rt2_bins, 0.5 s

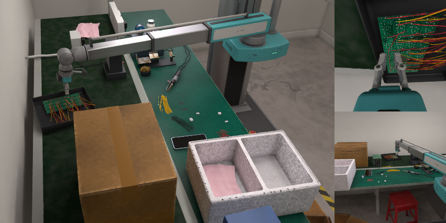R 199 -1109 809, 2 -11 -99, 99 16 0, 14. Camera 1736 -1051 1861, -74 24 -62, 28 96 3

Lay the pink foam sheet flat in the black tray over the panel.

0 128 128 168 128 128 128 203
